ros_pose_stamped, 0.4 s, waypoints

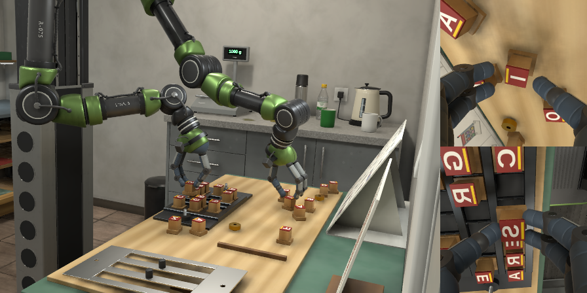R 376 -14 82, -4 2 -100, -100 -5 4, 19, tips 0 -19 145, 12 17 146, -12 16 147. L 634 108 61, 28 11 -95, -90 37 -22, 38, tips 0 28 145, 12 -27 146, -12 -26 146. Base. Camera 937 -1173 442, -37 91 -19, 92 39 5
right_pose: {position: {x: 0.3757, y: -0.0139, z: 0.0817}, orientation: {x: 0.722, y: -0.691, z: -0.024, w: 0.006}}
right_gripper: {position: 0.0190}
right_thumb: {thumb_x: 0.0000, thumb_y: -0.0194, thumb_z: 0.1448}
right_index: {index_x: 0.0115, index_y: 0.0173, index_z: 0.1461}
right_middle: {middle_x: -0.0115, middle_y: 0.0160, middle_z: 0.1465}
left_pose: {position: {x: 0.6342, y: 0.1077, z: 0.0605}, orientation: {x: -0.559, y: 0.815, z: -0.034, w: 0.148}}
left_gripper: {position: 0.0379}
left_thumb: {thumb_x: 0.0000, thumb_y: 0.0282, thumb_z: 0.1452}
left_index: {index_x: 0.0115, index_y: -0.0273, index_z: 0.1463}
left_middle: {middle_x: -0.0115, middle_y: -0.0263, middle_z: 0.1464}
base: {forward: 0.0000, left: 0.0000, turn_left: 0.000}

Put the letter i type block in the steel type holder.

right_pose: {position: {x: 0.3754, y: -0.0139, z: 0.0577}, orientation: {x: 0.724, y: -0.689, z: -0.026, w: 0.005}}
right_gripper: {position: 0.0041}
right_thumb: {thumb_x: 0.0000, thumb_y: -0.0076, thumb_z: 0.1406}
right_index: {index_x: 0.0115, index_y: 0.0093, index_z: 0.1431}
right_middle: {middle_x: -0.0115, middle_y: 0.0058, middle_z: 0.1428}
left_pose: {position: {x: 0.6340, y: 0.1080, z: 0.0426}, orientation: {x: -0.555, y: 0.817, z: -0.034, w: 0.149}}
left_gripper: {position: 0.0256}
left_thumb: {thumb_x: 0.0000, thumb_y: 0.0217, thumb_z: 0.1451}
left_index: {index_x: 0.0115, index_y: -0.0210, index_z: 0.1462}
left_middle: {middle_x: -0.0115, middle_y: -0.0195, middle_z: 0.1463}
base: {forward: 0.0006, left: 0.0001, turn_left: 0.000}
